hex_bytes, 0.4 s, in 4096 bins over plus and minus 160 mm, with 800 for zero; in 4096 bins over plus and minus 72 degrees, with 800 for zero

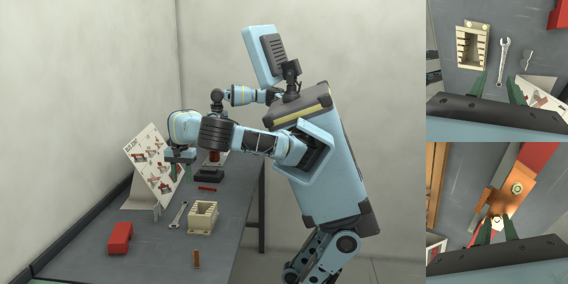R 3 587 2084, -2 100 0, 86 1 51, 26. L -138 559 1361, -1 100 0, -96 -1 27, 43. Base. Camera 724, -1 29 96, 100 4 0

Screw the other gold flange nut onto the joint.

800801800805802273C488008008008008008009BD800800800
